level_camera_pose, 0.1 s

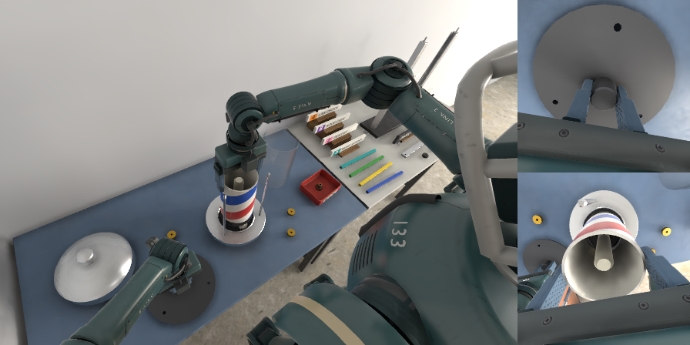R 8 514 397, 0 100 1, 83 0 56, 96. L -129 740 199, -1 100 1, 83 1 56, 31. Base. Camera 766, 9 77 63, 99 -11 0
R502629349500600501583500556096 L468685300499600501583501556031 B500500500

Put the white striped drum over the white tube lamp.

R502630349500600501583500556092 L468685300499600500583501556021
